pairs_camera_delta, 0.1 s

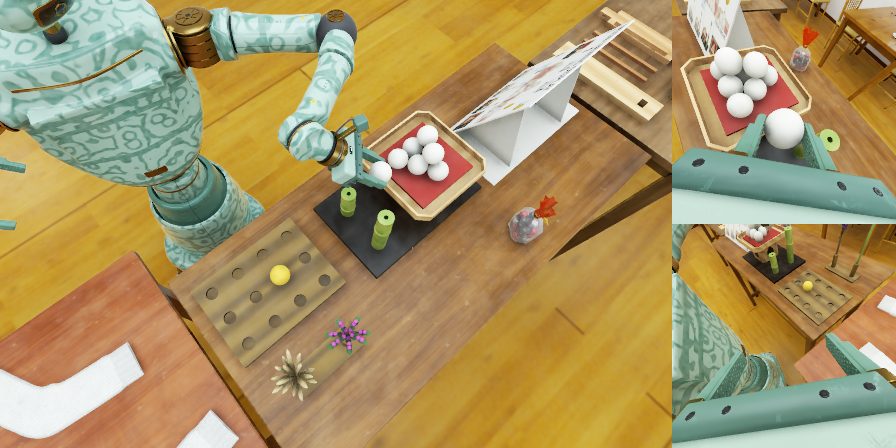R -590 -52 690, 73 15 67, 19 90 -40, 110. L 96 -114 839, 77 25 59, 1 92 -40, 49. Base. Camera 945, 0 -38 -92

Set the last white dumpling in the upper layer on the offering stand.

R: position x=+0 y=+0 z=+0 | L: position x=+35 y=-37 z=+12 rotation rx=+0.3 ry=-2.5 rz=-6.2 grip=-4 | base forward=+0 left=+0 turn_left=+0.0
